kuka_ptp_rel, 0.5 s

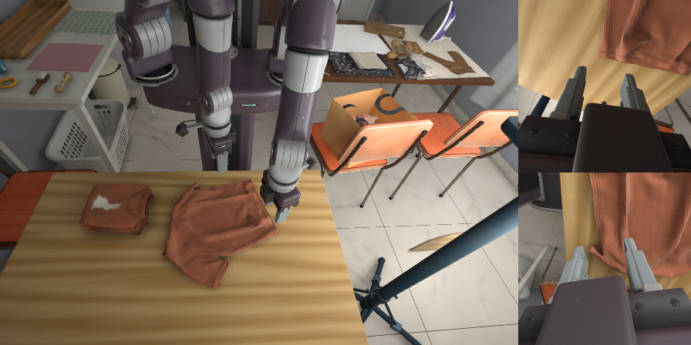R joints -45 31 18 134 9 -3 -72, 239 -14 932, 1 0 -100, 95 30 1, 48. L joints -9 26 37 98 0 19 -58, 406 134 929, 0 0 -100, -93 -38 0, 45. Torso joints 789. Base. Camera 759 20 1528, -62 11 -78, 7 99 8

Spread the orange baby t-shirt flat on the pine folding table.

R: PTP_REL {A1 -0.04, A2 -0.20, A3 0.84, A4 -0.45, A5 -0.48, A6 -0.19, A7 0.51}
L: PTP_REL {A1 -0.04, A2 0.06, A3 0.02, A4 0.01, A5 0.00, A6 -0.10, A7 0.04}
SET_torso({t1 -45.2})
